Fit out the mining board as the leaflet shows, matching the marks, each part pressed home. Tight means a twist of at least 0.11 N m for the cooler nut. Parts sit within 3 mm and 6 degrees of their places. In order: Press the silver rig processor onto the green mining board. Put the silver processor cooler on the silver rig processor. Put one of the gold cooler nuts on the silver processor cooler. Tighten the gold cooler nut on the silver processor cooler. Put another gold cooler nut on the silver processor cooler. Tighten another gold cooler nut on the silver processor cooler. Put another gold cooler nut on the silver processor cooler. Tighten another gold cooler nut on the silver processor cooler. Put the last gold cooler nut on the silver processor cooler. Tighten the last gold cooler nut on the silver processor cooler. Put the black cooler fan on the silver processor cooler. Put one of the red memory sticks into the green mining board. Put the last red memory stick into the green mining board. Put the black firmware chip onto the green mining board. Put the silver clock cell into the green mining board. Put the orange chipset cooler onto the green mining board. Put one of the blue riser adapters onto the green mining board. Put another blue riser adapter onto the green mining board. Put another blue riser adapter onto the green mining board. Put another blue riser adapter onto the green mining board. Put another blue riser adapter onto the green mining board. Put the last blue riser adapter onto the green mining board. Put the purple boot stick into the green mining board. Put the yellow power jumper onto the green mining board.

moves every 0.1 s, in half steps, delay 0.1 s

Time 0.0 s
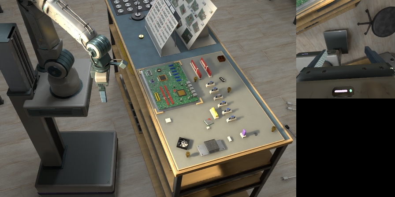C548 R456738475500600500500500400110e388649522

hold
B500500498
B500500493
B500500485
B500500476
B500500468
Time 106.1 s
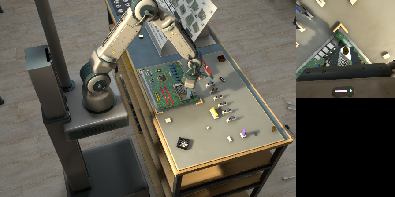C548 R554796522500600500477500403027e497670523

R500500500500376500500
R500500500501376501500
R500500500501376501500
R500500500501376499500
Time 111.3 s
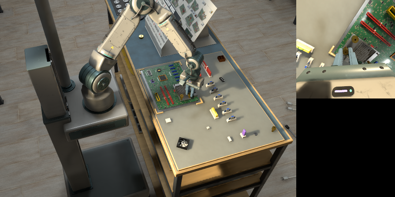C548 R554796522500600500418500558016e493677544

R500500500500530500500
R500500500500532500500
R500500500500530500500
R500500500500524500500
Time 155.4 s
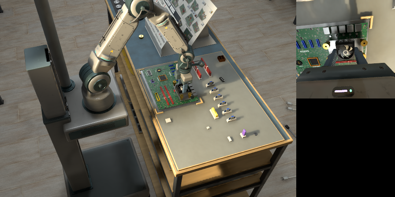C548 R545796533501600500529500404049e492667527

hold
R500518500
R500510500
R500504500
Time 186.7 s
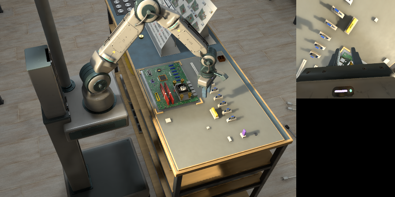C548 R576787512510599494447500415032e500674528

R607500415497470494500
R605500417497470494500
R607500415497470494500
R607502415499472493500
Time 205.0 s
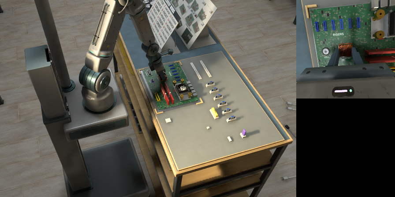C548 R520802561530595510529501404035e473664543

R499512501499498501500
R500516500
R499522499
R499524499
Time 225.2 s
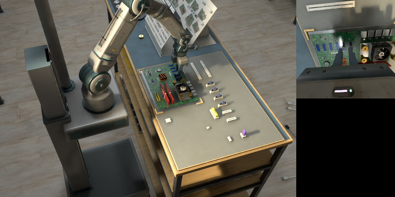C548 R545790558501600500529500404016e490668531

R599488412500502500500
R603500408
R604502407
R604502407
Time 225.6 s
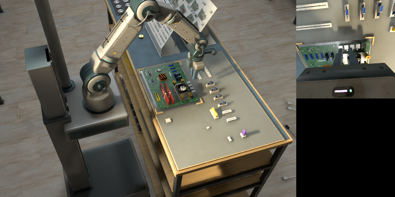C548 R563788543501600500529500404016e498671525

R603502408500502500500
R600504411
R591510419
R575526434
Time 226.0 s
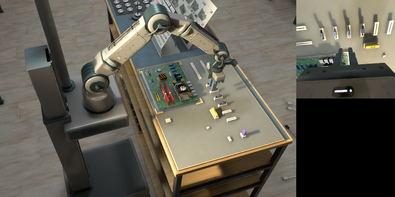C548 R586788522500600500528500404016e514684515

R553536454
R528540477
R510530493
R501516499
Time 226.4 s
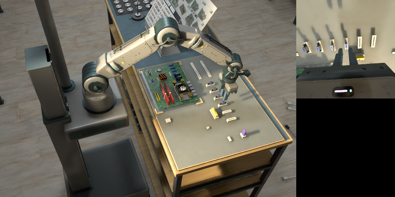C548 R596795513500600500528500404016e520692511

hold
hold
hold
R500512500501498499500
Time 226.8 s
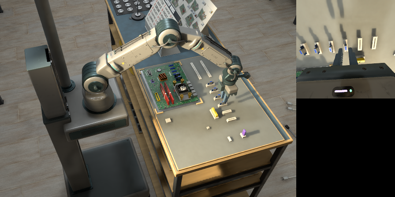C548 R596796513500600500528499404016e520692511

R501526499
R501532499500498500500
R500528500
R499520501
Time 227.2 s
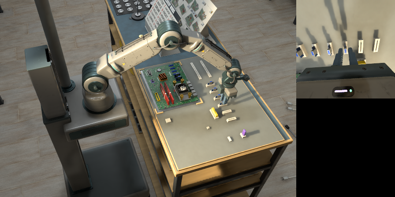C548 R596801513501600500529500404016e522694511

R500514500
hold
hold
hold
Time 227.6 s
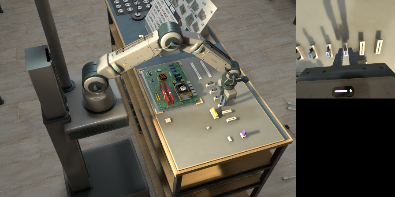C548 R596804513501600500529500404016e523696511

R499500499500500500484
hold
hold
R500500500
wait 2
R500478500
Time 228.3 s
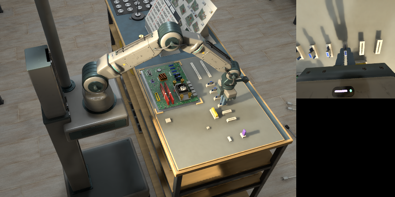C548 R596804513501600500529500404007e523696511

R497452503
R488422511
R473410524
R444428554
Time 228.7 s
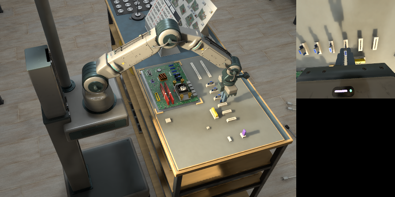C548 R595795514501600500529500404007e519691511

R414458581500498500500
R400486598
R398494599
R400500598
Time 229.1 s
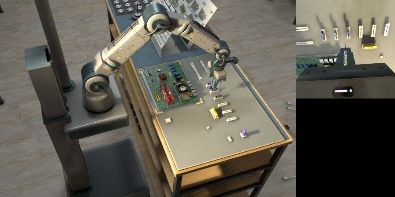C548 R580785528502600500530499405007e507677518

R398500599
R397500597500498500500
R398502596
R400506595
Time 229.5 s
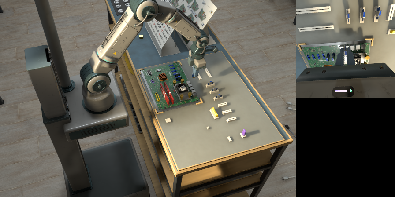C548 R559785549502600500530500405007e494669527

R408514590500498503500
R432538565
R462558538
R485560516
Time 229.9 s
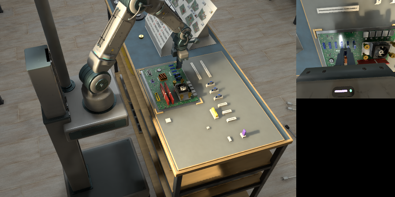C548 R541788566501600500532499405007e487667535

R497544506
R500522500
hold
hold
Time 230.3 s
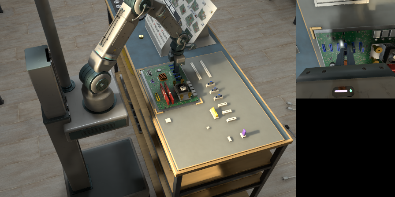C548 R539798568501600500531500405007e490672539

R500502500500504500500
R500506500500506500500
R500508500
R500508500
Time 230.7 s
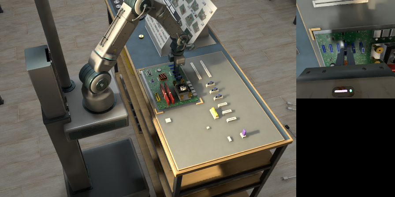C548 R539799568501600500529500404007e491672539

R500512500
R500514500
R500516500
R500522500
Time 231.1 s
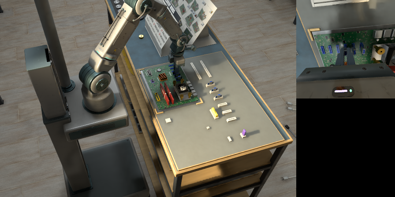C548 R539800568501600500529500404007e491673540

R500526500
hold
R499520499
R499512499
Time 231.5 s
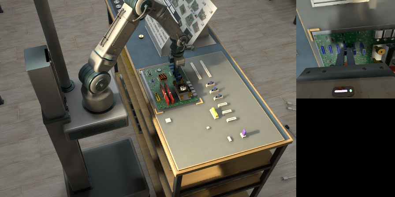C548 R539800568501600500529500404007e492673540

R499506499
R499500499
R499498499
hold
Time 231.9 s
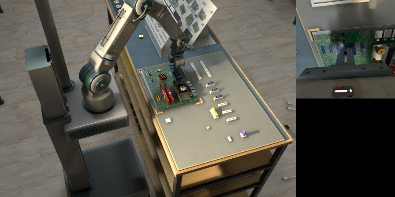C548 R539800568501600500529500404007e491673539

hold
R499498499500500500510
R499498499500500500509
hold
hold
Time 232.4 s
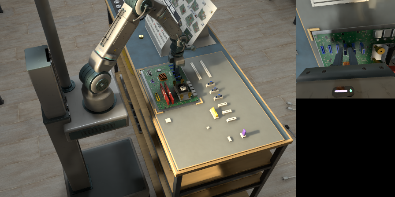C548 R539800568501600500529500404016e491673539

R501488501
R500470500
R515450489
R535442470
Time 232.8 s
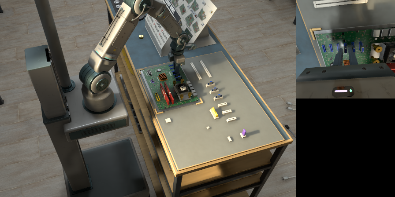C548 R539796568501600500529500404016e490671539

R564450449
R587472429
R600490419
R604500415
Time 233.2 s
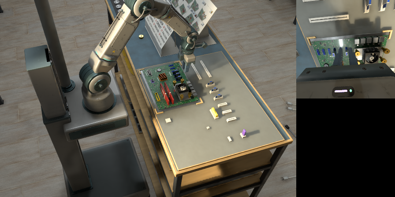C548 R553788557501600500529500404016e492669531

R603500417e555534471
R603500417
R601502418
R598506421
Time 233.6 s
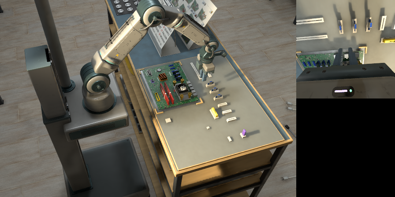C548 R577788537500600500529500404016e506678523

R585516430
R567530446
R544538465
R521536484
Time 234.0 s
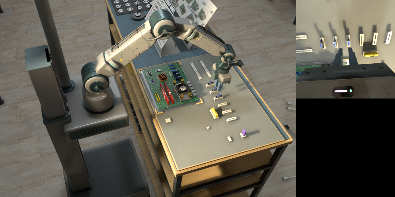C548 R591792526500600500529500404016e515686518

R506526495
hold
hold
hold
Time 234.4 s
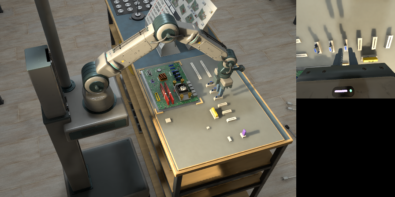C548 R592796525501600500529500404016e518690517

R500512500
R501526501
R501532501500498500500
R500528500
R499520499
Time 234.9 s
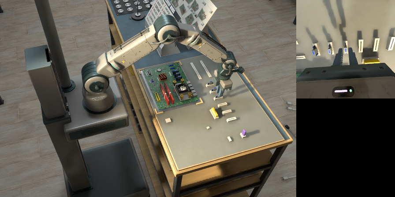C548 R592801525501600500530500405016e520693518

R500514500
hold
R500502500
hold
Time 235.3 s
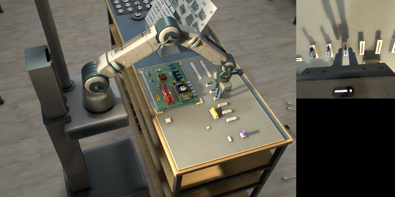C548 R592804525501600500530500405016e520694518

hold
R500500500500500500484
hold
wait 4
R500480500
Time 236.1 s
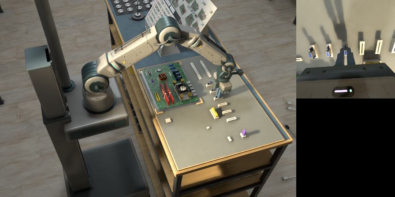C548 R592804525501600500530500405007e520694518

R497458503
R484432512
R466422528
R443430553
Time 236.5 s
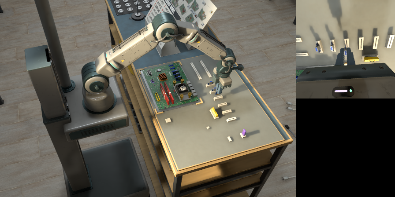C548 R590794527501600500530500405007e517689518

R421450570
R407474582
R403488586
R403498586
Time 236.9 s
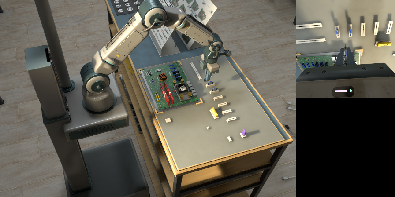C548 R574785541501600500530500405007e505677523

R403500586
R403500586
R404502585
R409512581
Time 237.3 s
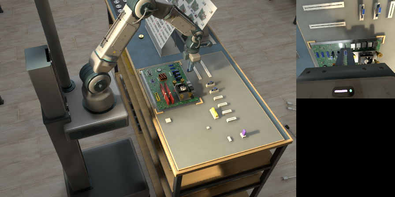C548 R554785559501600500530500405007e493670531

R416526574
R438542557
R460554537
R481550518
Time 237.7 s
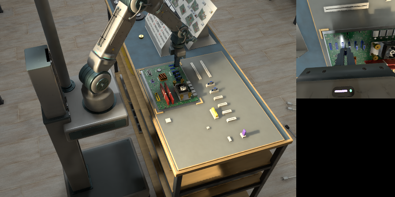C548 R538791573501600500530500405007e487669538

R494538505
R500520500
hold
hold
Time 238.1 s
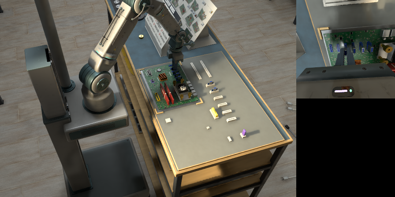C548 R537798575501600500530500405007e489673542

R499498499
hold
R500502500
R500506500499502499500
R500508500
R500508500
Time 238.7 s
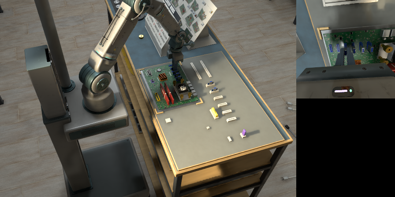C548 R537799574501600500529500404007e489673542

R500510500
R500514500
R500518500
R500522500
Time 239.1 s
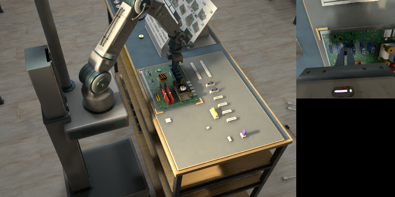C548 R537800574502600500529499404007e490674543

R500526500
R500526500
R500522500
R500514500
